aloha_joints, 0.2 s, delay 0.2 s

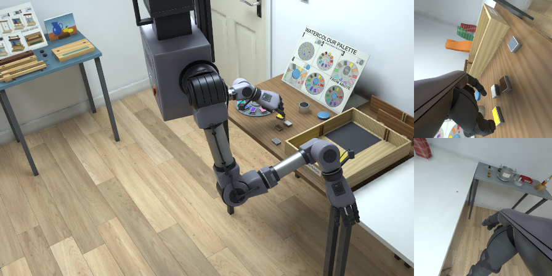R joints 1 13 107 -11 -97 96, 439 -401 128, 25 23 -94, -2 -97 -24, 96, tips 15 -12 123, 26 105 124, 5 106 125, -16 106 122, -40 102 103. L joints -10 7 105 26 -42 -68, 480 287 58, 52 29 -80, -61 78 -11, 34, tips 15 -13 124, 23 -80 126, 5 -44 74, -11 -40 66, -27 -38 59. Torso joints 634. Base. Camera -222 -1359 1307, 17 77 -61, 96 -28 -8
[-0.175, 0.129, 1.833, 0.447, -0.739, -1.192, 0.35, 0.015, -0.013, 0.124, 0.023, -0.080, 0.126, 0.005, -0.044, 0.074, -0.011, -0.040, 0.066, -0.027, -0.038, 0.059, 0.025, 0.222, 1.865, -0.196, -1.690, 1.671, 1.00, 0.015, -0.012, 0.123, 0.026, 0.105, 0.124, 0.005, 0.106, 0.125, -0.016, 0.106, 0.122, -0.040, 0.102, 0.103, 0.634, 0.000, 0.000, 0.000]

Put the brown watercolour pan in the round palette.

[-0.173, 0.120, 1.811, 0.690, -0.834, -1.506, 0.36, 0.015, -0.013, 0.124, 0.023, -0.079, 0.126, 0.005, -0.044, 0.074, -0.011, -0.040, 0.066, -0.027, -0.038, 0.058, 0.025, 0.223, 1.866, -0.195, -1.690, 1.671, 1.00, 0.015, -0.012, 0.123, 0.026, 0.105, 0.124, 0.005, 0.106, 0.125, -0.016, 0.106, 0.122, -0.040, 0.102, 0.103, 0.634, 0.000, 0.000, 0.000]
